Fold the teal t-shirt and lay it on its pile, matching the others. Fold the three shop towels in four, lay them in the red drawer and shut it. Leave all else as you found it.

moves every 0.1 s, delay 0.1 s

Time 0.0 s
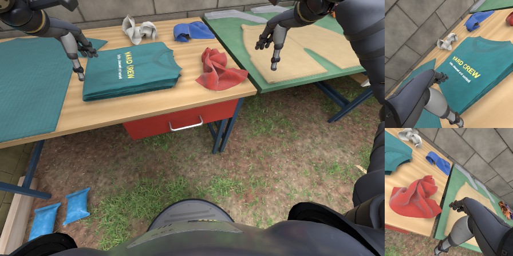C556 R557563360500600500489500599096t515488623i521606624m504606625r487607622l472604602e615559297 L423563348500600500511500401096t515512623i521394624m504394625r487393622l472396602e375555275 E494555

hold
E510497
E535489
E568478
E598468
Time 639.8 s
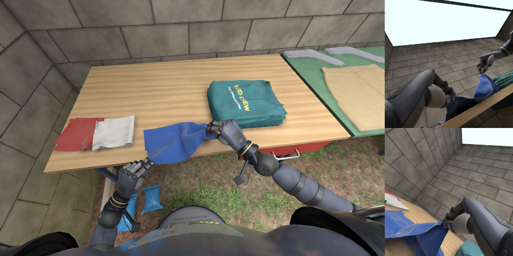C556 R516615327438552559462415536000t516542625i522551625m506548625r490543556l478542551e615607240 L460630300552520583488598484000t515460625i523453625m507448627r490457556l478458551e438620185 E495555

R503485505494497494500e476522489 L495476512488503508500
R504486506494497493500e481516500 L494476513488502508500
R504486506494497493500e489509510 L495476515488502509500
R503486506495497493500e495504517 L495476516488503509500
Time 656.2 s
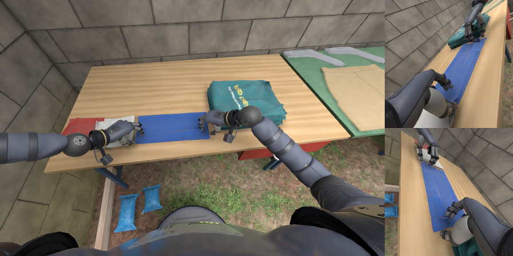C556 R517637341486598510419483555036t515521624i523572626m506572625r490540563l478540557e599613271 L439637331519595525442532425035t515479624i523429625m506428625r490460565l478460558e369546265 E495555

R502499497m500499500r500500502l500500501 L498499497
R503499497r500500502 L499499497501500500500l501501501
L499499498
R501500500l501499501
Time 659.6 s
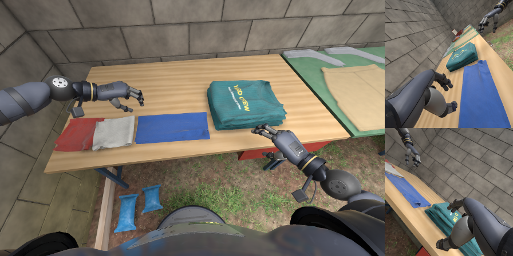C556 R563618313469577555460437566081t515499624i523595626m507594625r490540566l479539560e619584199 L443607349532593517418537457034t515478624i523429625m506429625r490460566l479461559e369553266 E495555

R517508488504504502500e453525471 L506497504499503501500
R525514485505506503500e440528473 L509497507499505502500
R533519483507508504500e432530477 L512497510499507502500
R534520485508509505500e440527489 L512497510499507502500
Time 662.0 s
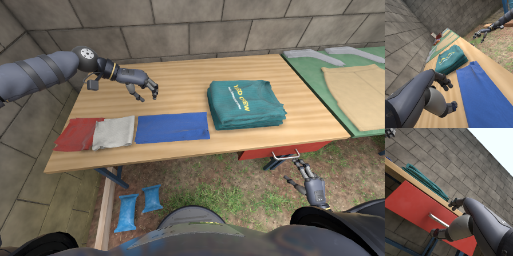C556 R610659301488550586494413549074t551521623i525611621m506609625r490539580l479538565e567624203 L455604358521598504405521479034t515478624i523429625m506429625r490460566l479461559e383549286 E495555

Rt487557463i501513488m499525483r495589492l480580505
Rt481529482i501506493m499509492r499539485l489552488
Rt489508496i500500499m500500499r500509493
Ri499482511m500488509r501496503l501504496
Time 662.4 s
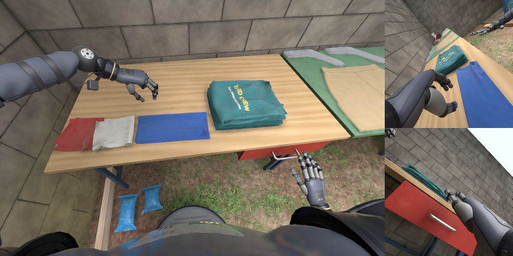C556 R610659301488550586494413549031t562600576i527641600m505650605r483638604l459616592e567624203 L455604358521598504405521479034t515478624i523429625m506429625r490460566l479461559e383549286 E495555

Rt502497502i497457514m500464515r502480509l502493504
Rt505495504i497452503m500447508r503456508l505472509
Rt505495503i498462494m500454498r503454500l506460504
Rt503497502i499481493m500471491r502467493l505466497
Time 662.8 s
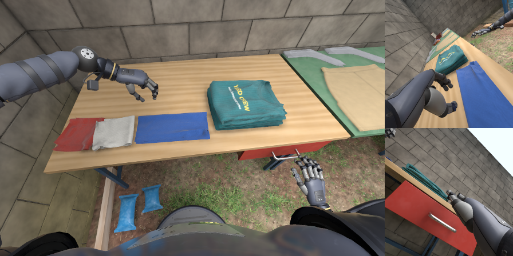C556 R610659301488550586494413549000t561599577i524600612m504613620r485613614l463607596e567624203 L455604358521598504405521479034t515478624i523429625m506429625r490460566l479461559e383549286 E495555

Rl503478493
Rt501499501r500493497
Ri500499500r500497498l501496500
Rl501496502
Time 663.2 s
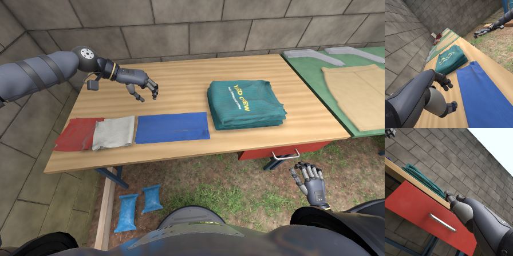C556 R610659301488550586494413549000t564596580i523581605m504584611r487580607l468570592e567624203 L455604358521598504405521479034t515478624i523429625m506429625r490460566l479461559e383549286 E495555

Rl502496502
Rl503496502
Rl502496502
Rl501497502
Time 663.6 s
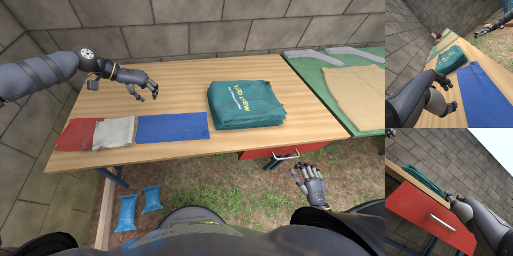C556 R610659301488550586494413549000t564596580i523581605m504584611r487579606l470565594e567624203 L455604358521598504405521479034t515478624i523429625m506429625r490460566l479461559e383549286 E495555

Rl500498502
Rl500500502
Rl500502502
Rl500502502
Rl500502502
Rl500502502
Rl500502502
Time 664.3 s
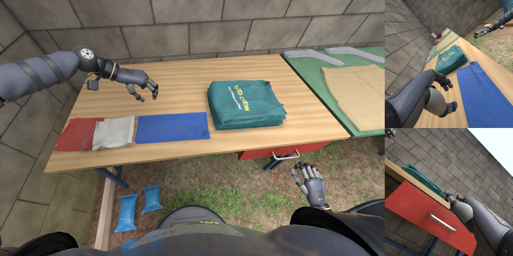C556 R610659301488550586494413549000t564596580i523581605m504584611r487579606l471566600e567624203 L455604358521598504405521479034t515478624i523429625m506429625r490460566l479461559e383549286 E495555

Rl500503502
R499500503l500503502
R498501507l500503502
R497502512l500503502
R497503516l499503502e503503507
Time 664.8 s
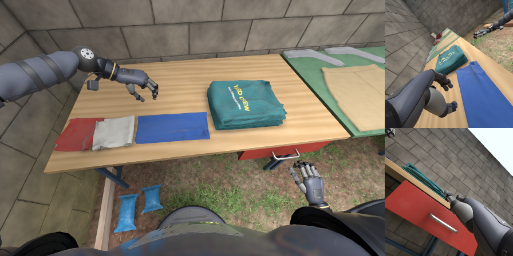C556 R609660304488550586494413549000t564596580i523581605m504584611r487579606l471570603e567624204 L455604358521598504405521479034t515478624i523429625m506429625r490460566l479461559e383549286 E495555

R497504517l499503502
R496505517l500503501
R496506516l500504501
R497508515l500504501
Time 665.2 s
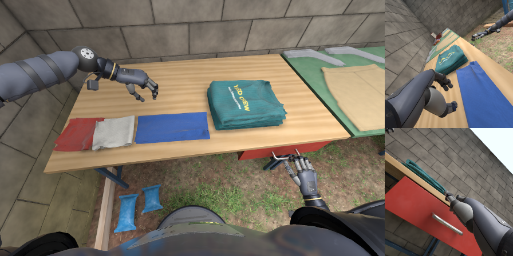C556 R608662311488550586494413549000t564596580i523581605m504584611r487579606l471574605e568626208 L455604358521598504405521479034t515478624i523429625m506429625r490460566l479461559e383549286 E495555

R498509514
R498509514l500503501
R498510513l500503501
R498511513l499503501
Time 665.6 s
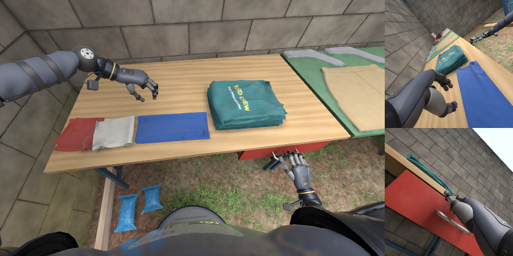C556 R607666317488550586494413549000t564596580i523581605m504584611r487579606l471579606e568628214 L455604358521598504405521479034t515478624i523429625m506429625r490460566l479461559e383549286 E495555

R498513509l499504501
R499515504l499504500
R500515501l500504500
R500514500l500504500
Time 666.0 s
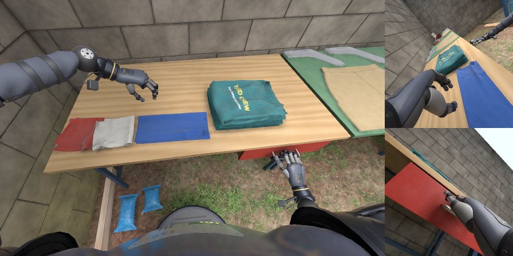C556 R606672321488550586494413549000t564596580i523581605m504584611r487579606l470584607e569630220 L455604358521598504405521479034t515478624i523429625m506429625r490460566l479461559e383549286 E495555

R500511500
R500510500l500501501
R500509500
Rl499495503
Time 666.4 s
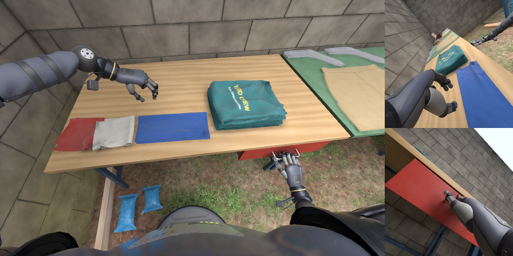C555 R607675321489549587493413548000t564596580i523581605m504584611r487579606l470595605e570630224 L455604358521598504405521479034t515478624i523429625m506429625r490460566l479461559e383549287 E495555

Rl498495503
Rl498495503
R499506500l498495503
R499505499l498495502e503499497
R500504498l499496502
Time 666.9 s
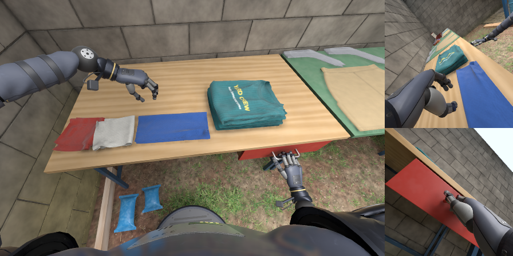C555 R607675321490549587492413548000t564596580i523581605m504584611r487579606l468601604e570631224 L455604358521598504405521479034t515478624i523429625m506429625r490460566l479461559e383549287 E495555

R501504496l500498501
R501504494l501501499
R501504492l501503498 L501499500
R501503490l501503498
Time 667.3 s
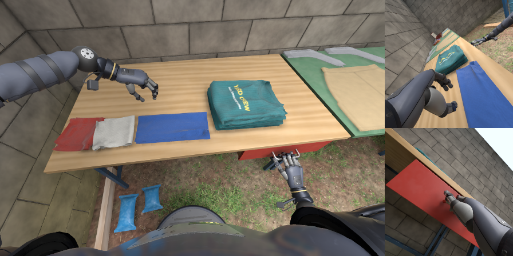C556 R607675320489550586492413549000t564596580i523581605m504584611r487579606l468603603e571630222 L455604358521598504405521479034t515478624i523429625m506429625r490460566l479461559e383549286 E495555

R501503488
R501502486i500498499r500498499l499500500
R502502485l498498501 L501499499
R502502485l497497502
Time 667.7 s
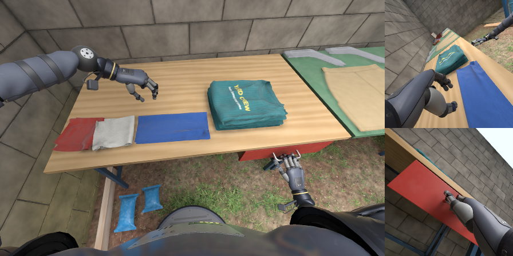C556 R607675317488551585492414550000t564596580i523583606m504584611r487581607l469606601e570629219 L455604358521598504405521479034t515478624i523429625m506429625r490460566l479461559e383549286 E495555

R502502485l497496502
R502502487l497496502
R502502489l498495503
R501502490l500496503
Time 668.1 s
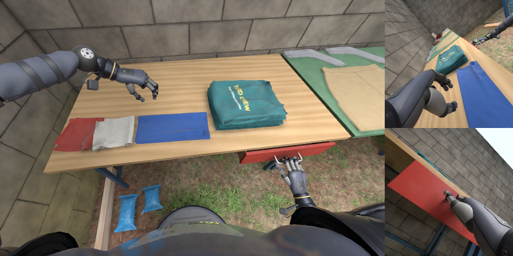C556 R607675314488551585492414550000t564596580i523583606m504584611r487581606l467603603e570629218 L455604358521598504405521479034t515478624i523429625m506429625r490460566l479461559e383549286 E495555

R501502491l502496502
Rl504495503
Rl504495502
hold
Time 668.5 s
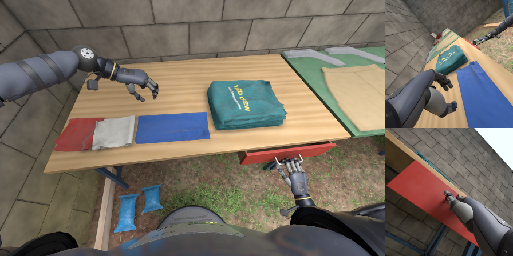C556 R608675313489551586492414550000t564596580i523582606m504584611r487580607l468603603e570629217 L455604358521598504405521479034t515478624i523429625m506429625r490460566l479461559e383549286 E495555

hold
R501502491l501496502 L500499499
R502502486l500496503
R503502478l498496503
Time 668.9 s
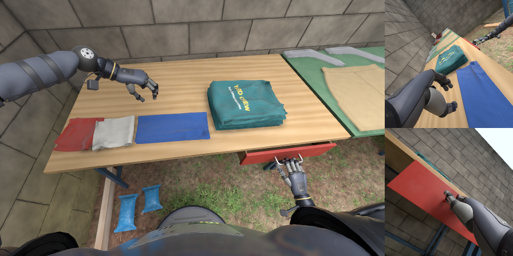C556 R607675312488551585492414550000t564596580i523583606m504584611r487581606l470601603e570629217 L455604358521598504405521479034t515478624i523429625m506429625r490460566l479461559e383549286 E495555

R503502472l496495503
R504502469l496495503
R504502469l496496502e500494485
R504503469l498496502e501494485
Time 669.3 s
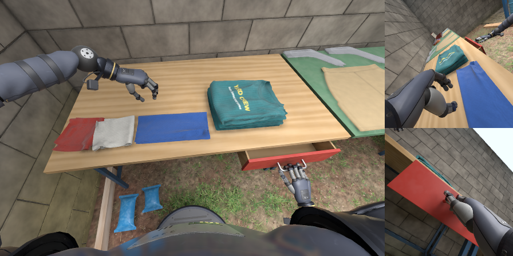C556 R609675304489551585492414550000t564596580i523582606m504584611r487580606l467603603e569627212 L455604358521598504405521479034t515478624i523429625m506429625r490460566l479461559e383549286 E495555

R504503469l499497502e500494487
R505503469l501498501
R504502469l503498501
R504502468l503498501
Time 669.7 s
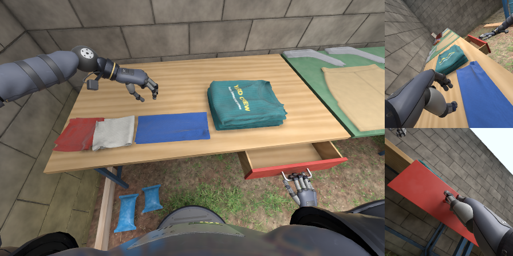C556 R610675293489551585492414550000t564596580i523583606m504584611r487580606l468603603e570625207 L455604358521598504405521479034t515478624i523429625m506429625r490460566l479461559e383549286 E495555

R504502468l502497502
R504502469l501495503
R504501469l499495503
R504502469l498495503
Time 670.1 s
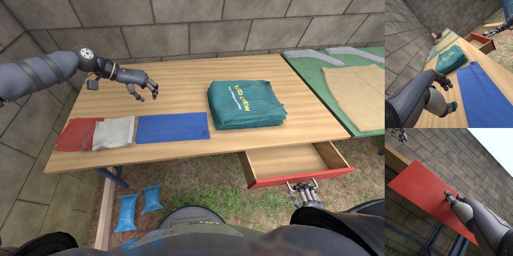C556 R611675283488551585492414550000t564596580i523583606m504584611r487581606l470604602e569623202 L455604358521598504405521479034t515478624i523429625m506429625r490460566l479461559e383549286 E495555

R504502469l496494503
R504502471l496494503e504494491
R504502473l496495503
R504502477l498495503
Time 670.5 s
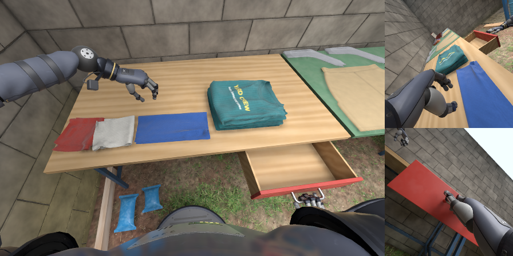C556 R613675272489551585492414550000t564596580i523583606m504584611r487581606l467602603e570621198 L455604358521598504405521479034t515478624i523429625m506429625r490460566l479461559e383549286 E495555

R503502482l500495502
R502502487l502495503
Rl503496502
Rl504496502
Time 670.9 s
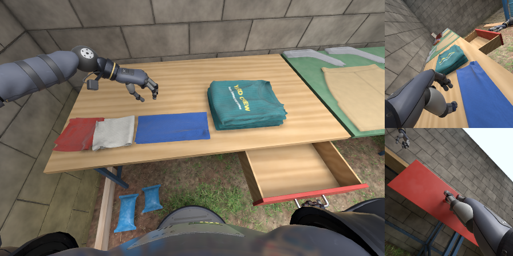C556 R613675267489551585492414550000t564596580i523583606m504584611r487580606l468602603e571620197 L455604358521598504405521479034t515478624i523429625m506429625r490460566l479461559e383549286 E495555

Rl503496502
Rl502495502
R501502489l499495503
R502502483l497495503
R503502479l496495503
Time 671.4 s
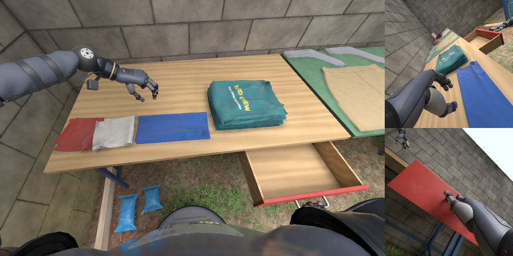C556 R614675265488551585492414550000t564596580i523583606m504584611r487581606l469603603e571620196 L455604358521598504405521479034t515478624i523429625m506429625r490460566l479461559e383549286 E495555

R503502478l496494503
R503502482
R502502488l498495503
Rl500496502
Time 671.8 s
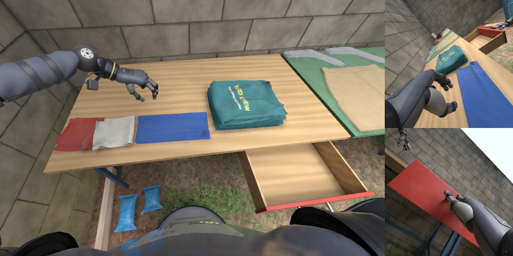C556 R615675260489551586491414550000t564596580i523582606m504584611r487580607l467603603e572618195 L455604358521598504405521479034t515478624i523429625m506429625r490460566l479461559e383549286 E495555

Rl501497502
Rl502497501
R502502486l503497502
R504502473l502496502
R504502472l501496502
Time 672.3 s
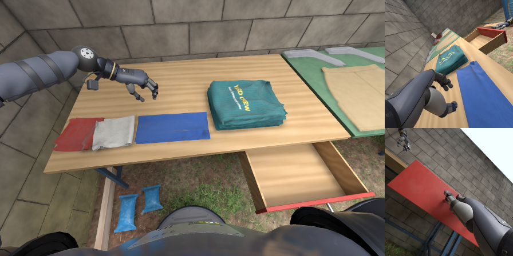C556 R615675258489551586492414550000t564596580i523583606m504584611r487580606l469604602e572618195 L455604358521598504405521479034t515478624i523429625m506429625r490460566l479461559e383549286 E495555

R502501483l499495503
R501501492l497495503
Rl496495503
hold
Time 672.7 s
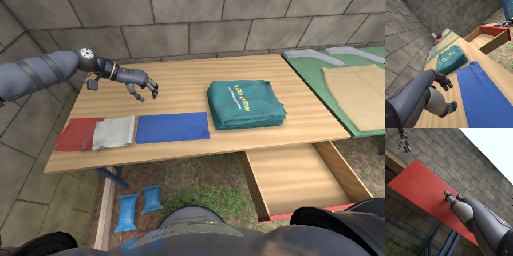C556 R615675253489551586492414550000t564596580i523583606m504584611r487581606l469604602e573617194 L455604358521598504405521479034t515478624i523429625m506429625r490460566l479461559e383549286 E495555

R502502486
R504502473
R504502472l500495503
R503501483l501495503
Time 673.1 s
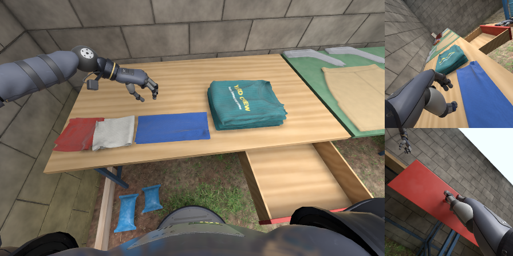C556 R616675248489551585491414550000t564596580i523583606m504584611r487580606l467604603e574617193 L455604358521598504405521479034t515478624i523429625m506429625r490460566l479461559e383549286 E495555

Rl502495502
R501502495
hold
Rl500496502
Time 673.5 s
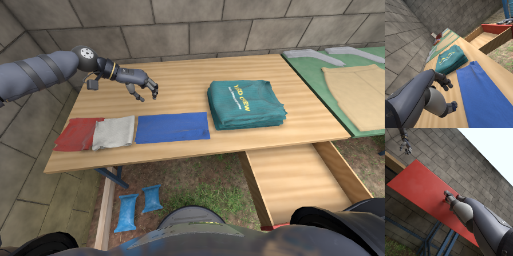C556 R617675246489551586491414550000t564596580i523582606m504584611r487580607l469603603e575616193 L455604358521598504405521479034t515478624i523429625m506429625r490460566l479461559e383549286 E495555

R501502486l499496502
R503502473l498496502e512495499
R503502472l497498501
Rl497499501
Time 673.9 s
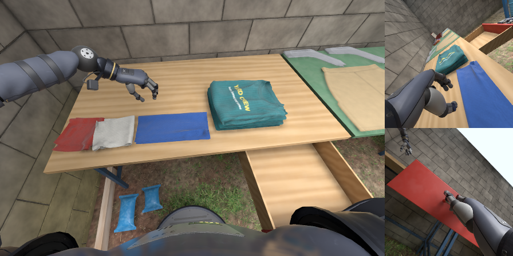C556 R617675241489551586491414550000t564596580i523582606m504584611r487580607l469603603e577615192 L455604358521598504405521479034t515478624i523429625m506429625r490460566l479461559e383549286 E495555

R501502493l497500500
hold
Rl499498501
R502501487l501496502
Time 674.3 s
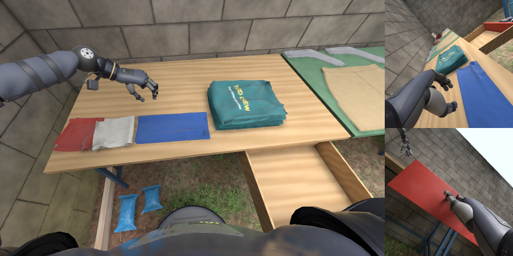C556 R617675238489551585492414550000t564596580i523583606m504584611r487581606l467605602e578615193 L455604358521598504405521479034t515478624i523429625m506429625r490460566l479461559e383549286 E495555

R504501474l503495503
R504500473l504496502
R502499477l503496502
R501499479502502503500l502494503 L503497496
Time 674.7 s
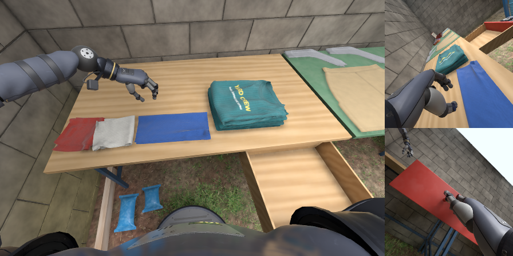C556 R618676234488552585491415551000t564596580i524587607m504584611r487584608l469606601e581614192 L455604357521598504405521479034t515478624i523429625m506429625r490460566l479461559e384548285 E495555

R501499479l501493504
Rl501493504
R500499481 L503497496
R500499485
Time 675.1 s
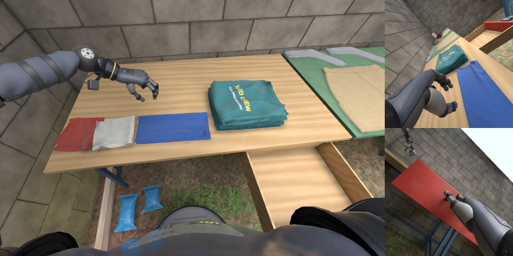C556 R619676234489554583489416553000t564596580i524588607m504584611r487585608l469606601e581614191 L456605357521598504405521479034t515478624i523429625m506429625r490460566l479461559e384549285 E495555

R499499490 L502496495
R499499496
R498499501
R498500504 L500499498
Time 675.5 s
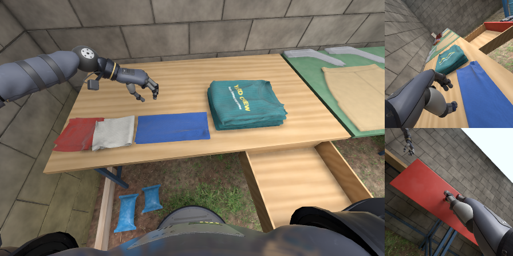C556 R618675236489554584490416553000t564596580i524585607m504584611r487583607l469605602e579614191 L455604358521598504405521479034t515478624i523429625m506429625r490460566l479461559e384549286 E495555

R498501506 L499499498
R499501507i500499500r500499499l501495503
R499502506i500501500 L500500500
R499502504i500499500
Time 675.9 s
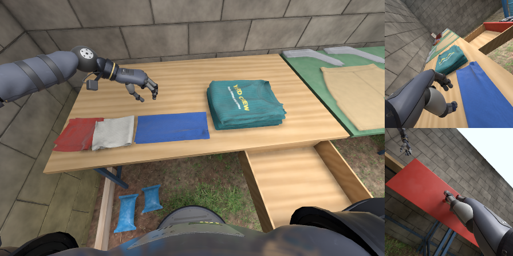C555 R617675239489551586492414550000t564596580i523581605m504584611r487578606l470602603e577615193 L455604358521598504405521479034t515478624i523429625m506429625r490460566l479461559e383549286 E495555

Ri500499500
L500500500
hold
R500499501 L501500500
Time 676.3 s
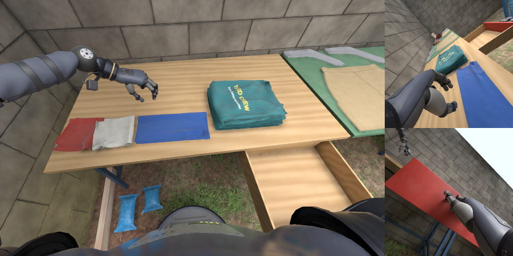C556 R617675240489550586493413549000t564596580i523580605m504584611r487579605l471602603e577615193 L455604358521598504405521479034t515478624i523429625m506429625r490460566l479461559e383549286 E495555

R500494500 L502500501
R500486500
R500479500e489489482
R499476500e488487481 Le501496501
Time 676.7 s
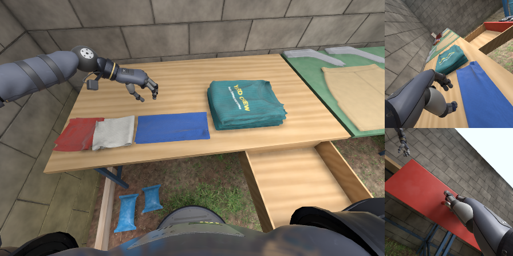C556 R617672240489550586493413550000t564596580i523580605m504584611r487579605l471599605e574614190 L455604358521598504405521479034t515478624i523429625m506429625r490460566l479461559e383549286 E495555

R499475500500501500500
R501476499499503500500
R502476499498504500500e480491487
R502475498498505500500e482488486
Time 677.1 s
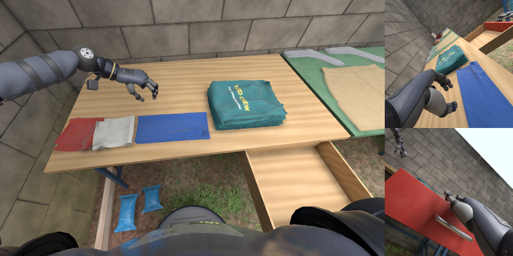C556 R617661240490551585494414551000t564596580i523580605m504584611r487579605l471599605e568608182 L455604358521598504405521479034t515478624i523429625m506429625r490460566l479461559e383548286 E495555

R503476496498505500500e488482483
R505477495498505500500e493478481
R506477496498506500500e495477481
R507478496498505500500e498476483
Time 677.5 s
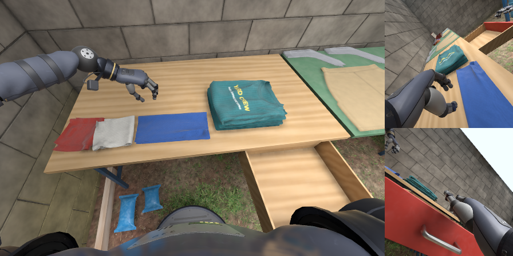C556 R619651238496555584498416555000t564596580i523580605m504584611r487579605l471599605e562601175 L455604358521598504405521479034t515478624i523429625m506429625r490460566l479461559e383548286 E495555

R506480495498504500500e501477486
R505485496499503500500e501481489
R504490497499503499500e501486492
R503494498e501492495
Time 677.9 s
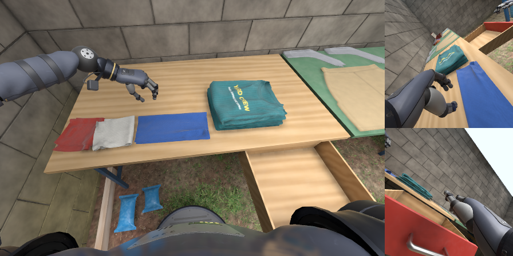C556 R622642236502557582502418557000t564596580i523580605m504584611r487579605l471599605e562591168 L455604358521598504405521479034t515478624i523429625m506429625r490460566l479461559e383548286 E495555

hold
hold
hold
E490501
E466502
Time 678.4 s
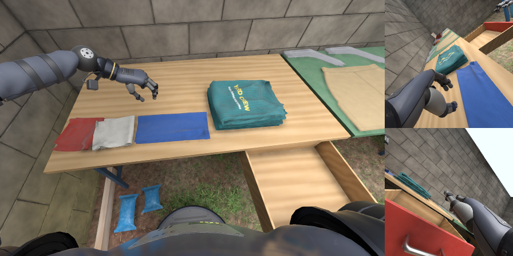C556 R622640236503558582502418558000t564596580i523580605m504584611r487579605l471599605e562589167 L455604358521598504405521479034t515478624i523429625m506429625r490460566l479461559e383548286 E495555

E433505
E403507
E386509
E388508
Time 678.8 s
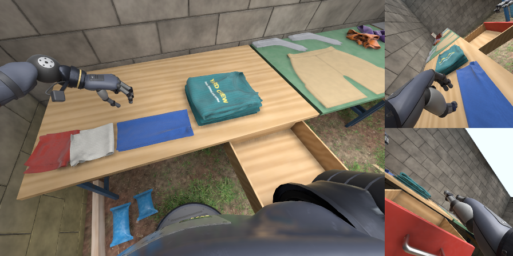C556 R618640264484558580489418556000t564596580i523580605m504584611r487579605l471599605e575589183 L427603344519598509412521457034t515478624i523429625m506429625r490460566l479461559e373547258 E482556

E407507
E441504
hold
hold
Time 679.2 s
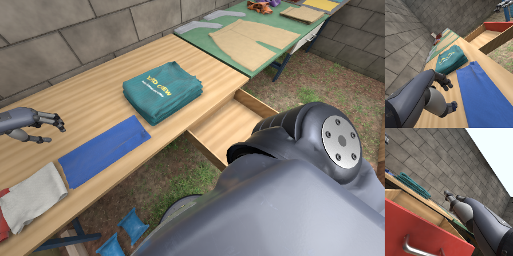C558 R593640310453558567467418547000t564596580i523580605m504584611r487579605l471599605e588588219 L386603304514598516438521425034t515478624i523429625m506429625r490460566l479461559e373547204 E457558

hold
hold
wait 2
E501500
E516499
